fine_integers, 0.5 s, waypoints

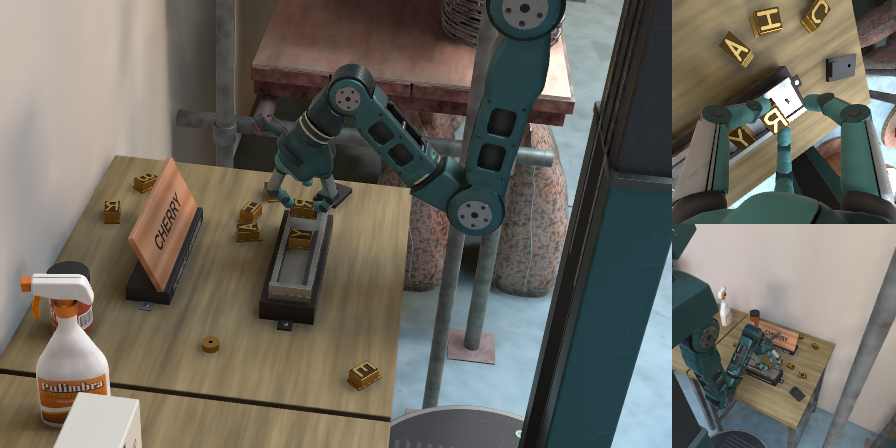R 379 -68 847, 2 -35 -94, -87 -47 16, 43, tips 0 -27 152, 30 17 153, -24 14 153. Camera 227 1406 1791, 5 -83 -56, -99 -11 6
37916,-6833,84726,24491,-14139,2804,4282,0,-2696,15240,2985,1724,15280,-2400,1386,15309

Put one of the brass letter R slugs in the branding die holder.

37575,-6469,83798,24345,-14050,2536,2823,0,-1540,14807,3025,1741,15285,-837,486,14621
